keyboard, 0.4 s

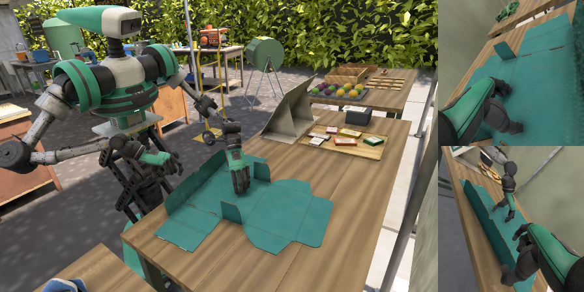R -226 514 769, 24 97 -8, 97 -24 4, 39, tips 15 10 115, 15 84 116, 6 43 74, -10 40 66, -22 39 60. L 11 601 822, 0 100 0, -14 0 99, 78, tips 12 -3 125, 21 -95 126, 3 -96 125, -12 -97 122, -27 -96 107. Base. Camera 618, -4 46 89, 100 9 0

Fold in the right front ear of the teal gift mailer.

R> a62 r3 s51 k2 q12 j7 z7 thumb 1 -5 8 index 0 5 8 L> z4
